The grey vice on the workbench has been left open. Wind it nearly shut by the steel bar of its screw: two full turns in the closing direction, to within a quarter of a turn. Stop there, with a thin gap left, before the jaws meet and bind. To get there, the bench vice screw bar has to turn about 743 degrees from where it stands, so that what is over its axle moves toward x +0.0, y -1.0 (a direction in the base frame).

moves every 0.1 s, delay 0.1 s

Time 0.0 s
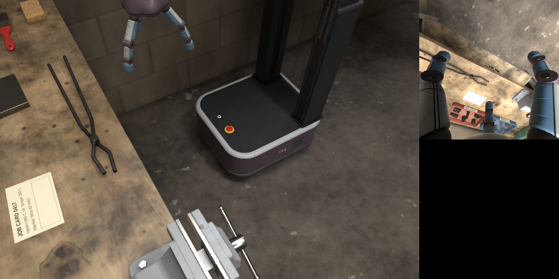C553 R467624406500600500550500413142t500418647i571541647m429541647e480563428

hold
R504500493498501502500
R512500481496502504500
R521499467492504508500
R529497455489506511500
R533495449487507513500
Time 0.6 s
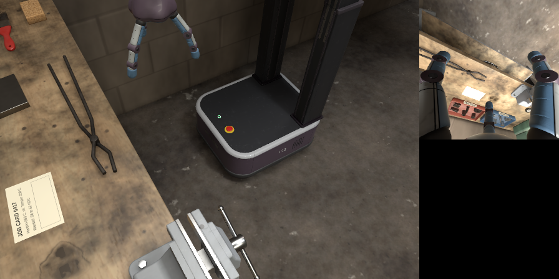C553 R472624398494600494547498412142t500418647i571541647m429541647e485563425

R534493446487508513500
R534491446487507513500
R534488447486507513500
R535486449486507513500
R535484450486507513500
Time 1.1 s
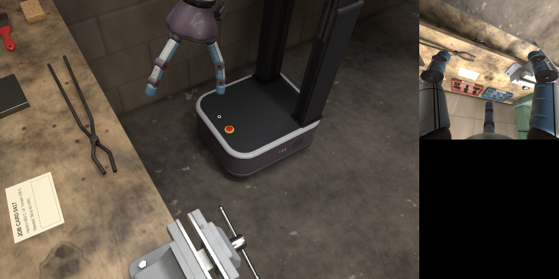C553 R486620374473593477538489408142t500418647i571541647m429541647e507563413

R535482451486507513500
R535480452486507514500
R536478454486508514500
R537476456486508514500
R537475458486507513500
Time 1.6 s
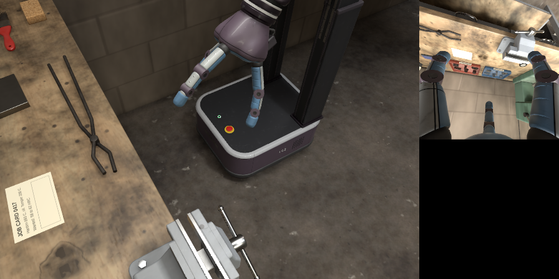C553 R501612353451580464531477408142t500418647i571541647m429541647e531563401

R537474459486507513500
R538472461487507513500
R539470462487507514500
R541469464487507514500
R542468465486507514500
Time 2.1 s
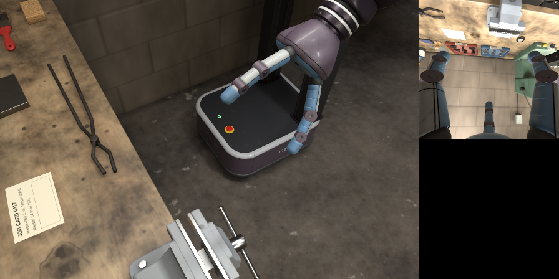C553 R517599335433560456527464410142t500418647i571541647m429541647e555563388

R539470470487507512500
R534473475489506511500
R523481484493504508500
R512489492496502504500
hold
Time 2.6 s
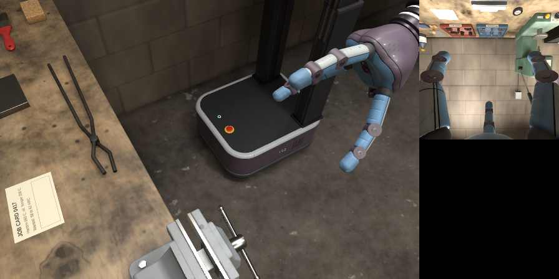C553 R531588324421541455525455415142t500418647i571541647m429541647e576563377

hold
hold
hold
R500501500
R500503500e500504500
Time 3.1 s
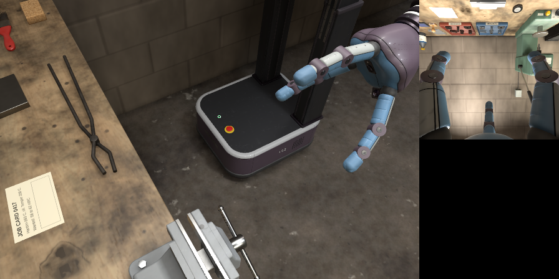C553 R532587323420540455526454415142t500418647i571541647m429541647e577563376

R500507500e500508500
R500512500e500513500
R500517500e500517500
R500521500e500522500
R500525500e500524500
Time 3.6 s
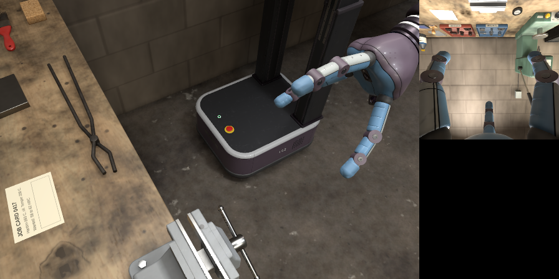C553 R532592323420540455525454415142t500418647i571541647m429541647e577566376

R500529500e499526499
R500532500e499527499
R500533500e499528499
R500532500e499528499
R500531500e499527500
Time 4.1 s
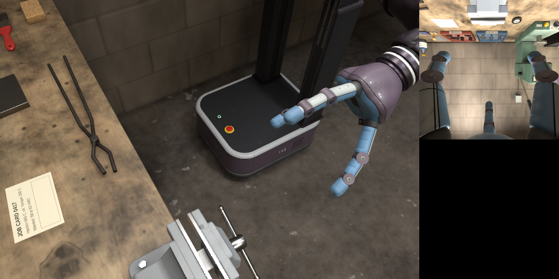C553 R532604323421541455525454415142t500418647i571541647m429541647e577578376

R499531500e499527500
R499530500e499527500
R500530500e500527500
R500529500e500527500
R500530500e500527500
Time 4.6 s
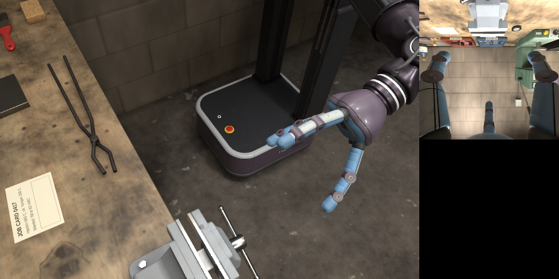C553 R532617323421542455525454415142t500418647i571541647m429541647e577590376

R500530501e500527500
R500530501e500528500
R500531500e500528500
R500531500e500528499
R500531500e500528499
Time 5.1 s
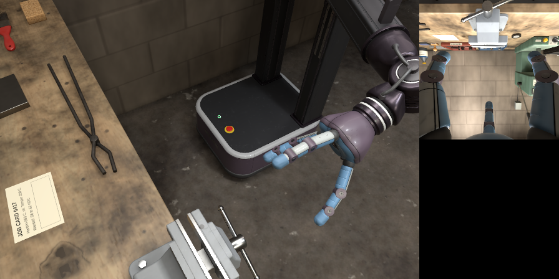C553 R532630323421542455525454415142t500418647i571541647m429541647e577603376

R500529500e500528500
R500529500e500528500
R500529500e500528500
R500530500e500528500
R500531500e499528500
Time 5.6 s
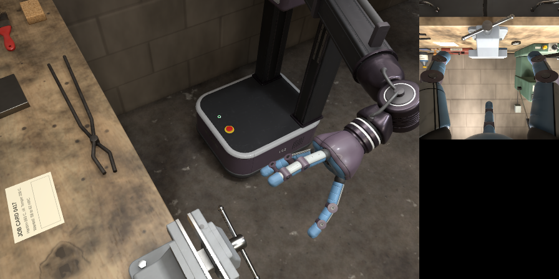C553 R532642323421541455525454415142t500418647i571541647m429541647e577615376

R500531500e500528500
R500530500e500528500
R500530500e500528500
R500530501e500528500
R500530500e500528500
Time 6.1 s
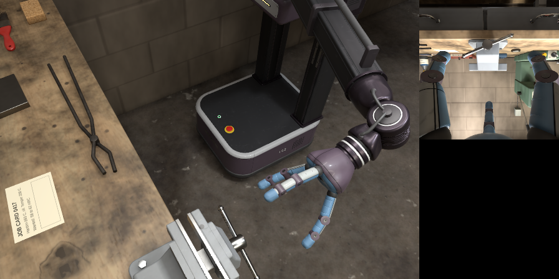C553 R532654323421541455525454415142t500418647i571541647m429541647e577628376

R500530500e500528500
R500530500e499528500
R500530500e499528500
R499530500e500528500
R499528500e500528500
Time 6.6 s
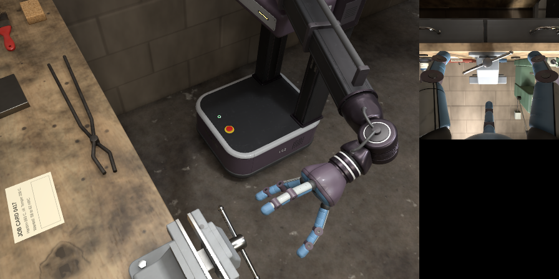C553 R532667323421541455525454415142t500418647i571541647m429541647e577640376

R500525500e501528501
R500520501e501524501
R500515501e501517501
R500509500e500510500
R500505500e500505500
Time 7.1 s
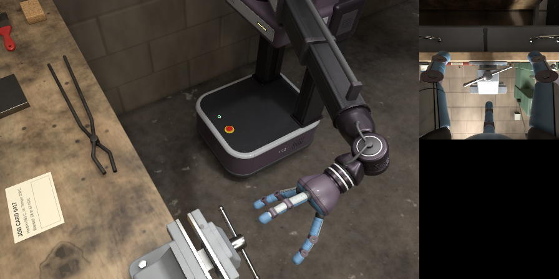C553 R532676323420540455526454415142t500418647i571541647m429541647e577651376

hold
hold
hold
R490500500
R480500499
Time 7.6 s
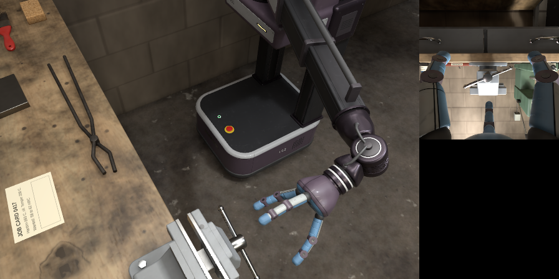C553 R532677323420540455525454415142t500418647i571541647m429541647e577652376

R468501500
R463503502501500499500
R464507506502500497500
R470512511503500495500
R480517516504500492500
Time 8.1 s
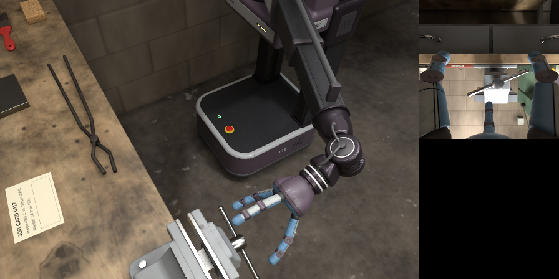C553 R518679324421542455524455414142t500418647i571541647m429541647e566652377

R489521519506500490500
R496525518508500487500
R501529514509500485500
R507533506510500482500
R512536497511500480500m507493504
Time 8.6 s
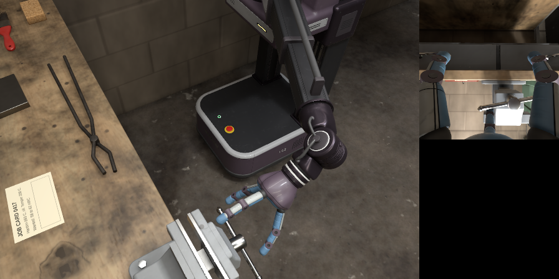C553 R515689331430559460518460410142t500418647i571541647m423547643e558652381

R517533484511500481500m509491506
R521528474509500483500m513491507
R524519465507500488500m515492507
R525511459m516494507
R524501456501499501500m516495506
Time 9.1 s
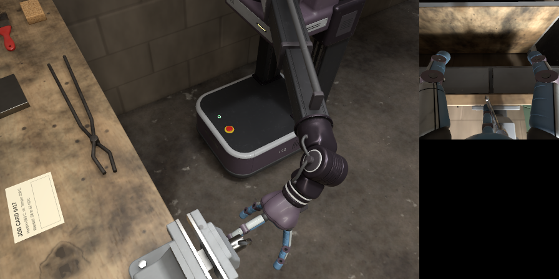C553 R523700324445578469509468406142t500418647i571541647m422537644e555652370

R521491456497499507500m515498505
R515481461494499513500m510504503
R507473469491499517500m502508500
R499467479490499519500m497512498
R492463489489499520500m492515496
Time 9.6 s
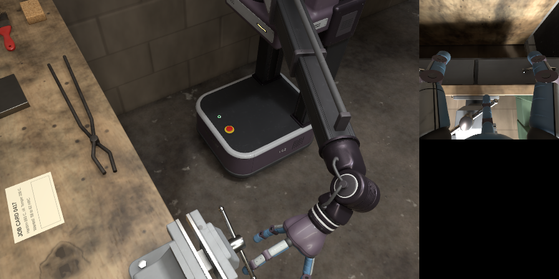C553 R529694308436567464513462408135t500418647i571541647m443527652e566652356

R485463502490499520500m488518494
R478465513491499518500m484520492
R474471525493499514500m479518491
R470479533494500510500m477516490
R471491540497500504500m477509490
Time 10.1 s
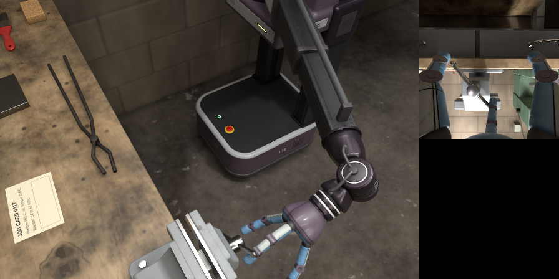C553 R522680311422544455525456414142t500418647i571541647m441547649e569652362

R473501542500501499500m480503491
R480514541503501493500m485498494
R487523536506501489500m489494497
R494531528508501484500m495491500
R500535519509501481500m500488503
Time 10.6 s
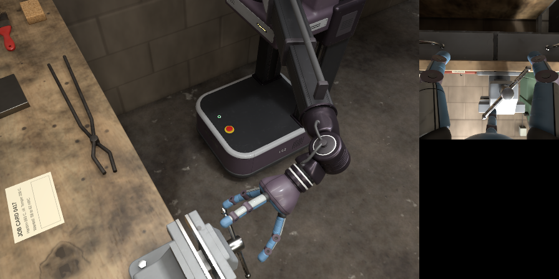C553 R514684328425551457522458412142t500418647i571541647m419556638e559652378

R507537506510501480500m505487506
R513536494511501479500m510486508
R518532481510501481500m513485510
R522526471508501484500m518487511
R524517462506500490500m519488511
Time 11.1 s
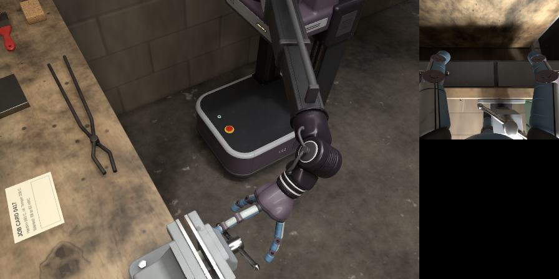C553 R518698328441574467511466406142t500418647i571541647m414542639e554652375

R526508457503499496500m520490510
R525498456499499503500m519494508
R521489458496499508500m517500506
R513479464493499514500m510507502
R505471471491498517500m503512500
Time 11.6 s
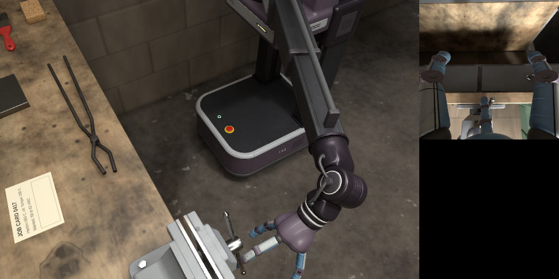C553 R528698311441574467510466407138t500418647i571541647m437524651e561653358

R496465482490498520500m497515498
R489462493489499521500m490518496
R482463506490499519500m486520494
R476466517491500517500m481520492
R471474528494500513500m478518490
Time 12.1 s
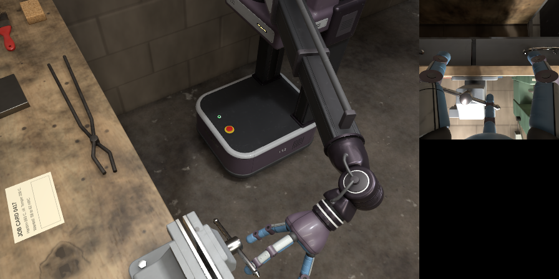C553 R525684307425550457521457412135t500418647i571541647m447535652e569653358

R469483535496500508500m476516488
R471494541498500502500m475508489
R475505542501501497500m479502491
R482514538503501493500m484497494
R489520532505501490500m490493497
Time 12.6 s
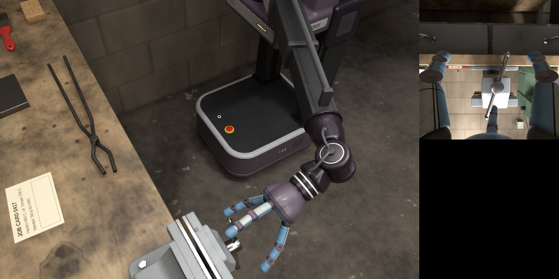C553 R514680322422544455525456414142t500418647i571541647m425556641e561652373

R495520523505501489500m496491501
R498518515504501490500m501490504
R499512508m505490506
Rm507488507
Rm509488507
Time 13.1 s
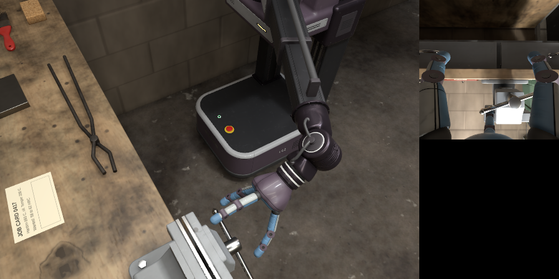C553 R512687330428556459519459411142t500418647i571541647m419548641e556653380

Rm509489506
Rm509491505
Rm509492504
Rm509494504
R502499501
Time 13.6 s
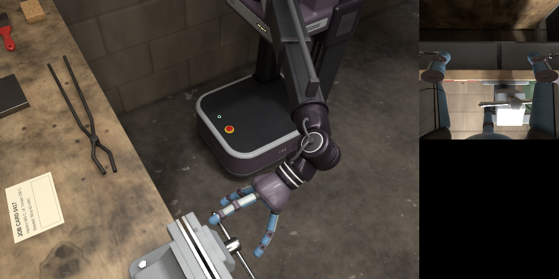C553 R512687330429557459519459411142t500418647i571541647m427539646e555653380

R508496503499501502500m507497503
R517494508498501503500m506498502
R529493514498500503500m506499502
R538494520498500503500m505500502
R544496524m499503499
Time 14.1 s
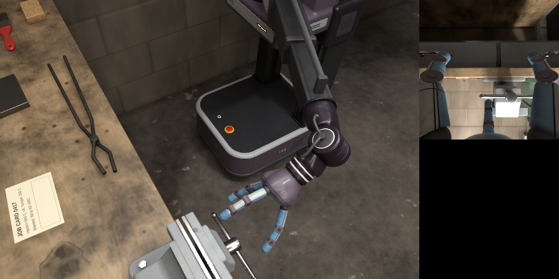C553 R518686333427554458519458412142t500418647i571541647m433537649e560653383

R543498524m496504498
R537500522m495503498
R528500516
R516500510
hold
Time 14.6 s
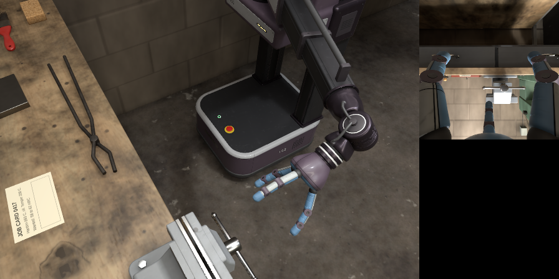C553 R534685342426553458520457412142t500418647i571541647m429541647e576653392

hold
hold
hold
hold
hold
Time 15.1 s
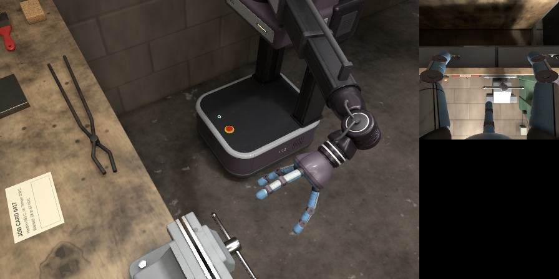C553 R535685343426553458520457412142t500418647i571541647m429541647e577653393

hold
R500500500
hold
hold
hold
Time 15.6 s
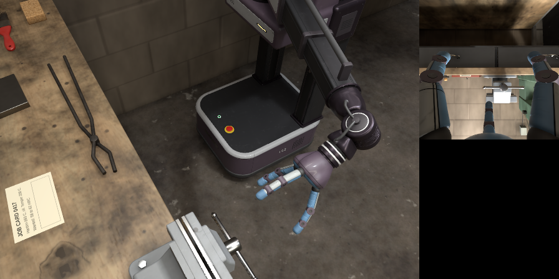C553 R535685343426553458520457412142t500418647i571541647m429541647e577653393

hold
hold
hold
hold
hold
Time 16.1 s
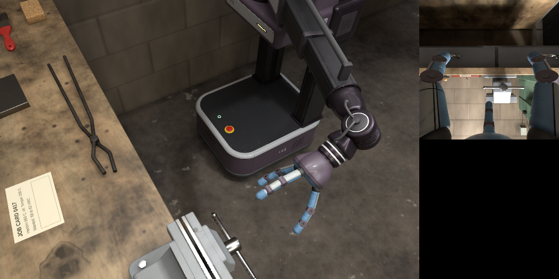C553 R535685343426553458520457412142t500418647i571541647m429541647e577653393

done
